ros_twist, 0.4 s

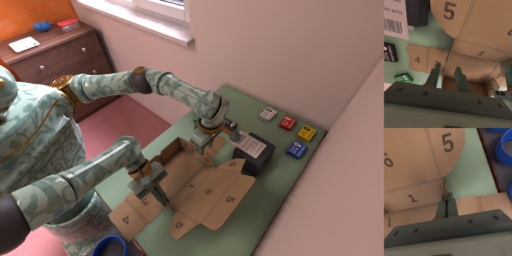R 586 1 55, 51 -25 -82, -45 -89 -1, 2. L 678 193 121, -11 5 -99, -46 -89 0, 35. Base. Camera 775 -197 686, -22 62 -75, 96 27 -6

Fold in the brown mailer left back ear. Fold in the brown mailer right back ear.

right_twist: {linear: {x: -0.020, y: 0.010, z: 0.000}, angular: {x: -0.19, y: -0.40, z: -0.01}}
right_gripper: {position: 0.000}
left_twist: {linear: {x: 0.000, y: 0.000, z: 0.000}, angular: {x: 0.00, y: 0.00, z: 0.00}}
left_gripper: {position: 0.035}
cmd_vel: {linear: {x: 0.000, y: 0.000}, angular: {z: 0.000}}
